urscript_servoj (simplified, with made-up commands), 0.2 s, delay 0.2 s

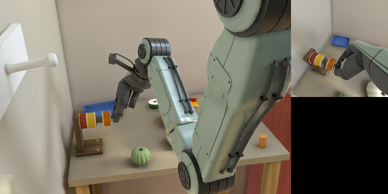R joints 15 15 110 14 -94 27, 630 -50 113, 3 46 -89, 88 -44 -20, 9, tips 19 36 148, 21 75 150, 8 53 86, -14 49 76. Torso joints 530. Camera -188 354 613, 76 -48 -44, -55 -83 -5
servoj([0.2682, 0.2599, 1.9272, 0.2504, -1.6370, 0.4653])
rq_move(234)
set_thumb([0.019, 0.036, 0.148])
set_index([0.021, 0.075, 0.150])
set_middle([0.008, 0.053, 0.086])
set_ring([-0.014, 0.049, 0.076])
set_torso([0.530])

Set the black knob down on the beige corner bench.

servoj([0.2700, 0.2208, 1.9641, 0.2439, -1.5755, 0.4356])
rq_move(255)
set_thumb([0.021, 0.052, 0.144])
set_index([0.024, 0.059, 0.144])
set_middle([0.008, 0.053, 0.080])
set_ring([-0.014, 0.050, 0.071])
